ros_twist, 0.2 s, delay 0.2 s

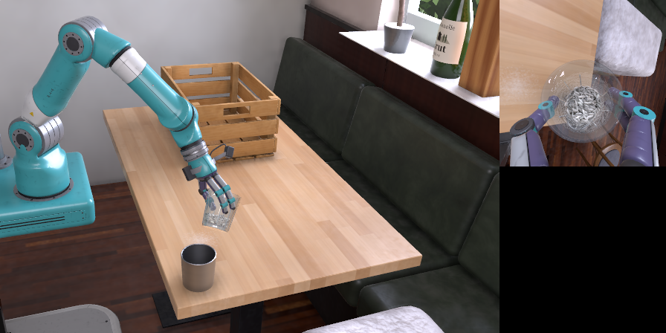R 432 -326 925, 32 -41 -85, 18 -86 48, 63, tips 0 -40 122, 10 39 123, -10 37 123. Camera 76 -1326 1600, 34 81 -47, 93 -36 6

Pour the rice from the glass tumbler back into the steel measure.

twist: {linear: {x: -0.157, y: -0.137, z: -0.035}, angular: {x: -0.33, y: 0.31, z: -0.08}}
gripper: {position: 0.048}
thumb: {thumb_x: 0.000, thumb_y: 0.000, thumb_z: 0.000}
index: {index_x: 0.000, index_y: 0.000, index_z: 0.000}
middle: {middle_x: 0.000, middle_y: 0.000, middle_z: 0.000}
